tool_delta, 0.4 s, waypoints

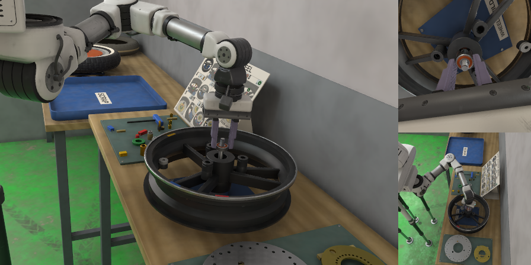R 91 394 853, -1 100 0, -100 -1 -8, 31. Base. Camera 541, 3 40 92, 100 -8 0

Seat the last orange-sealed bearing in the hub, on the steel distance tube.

R500500522500500500469 B500500500
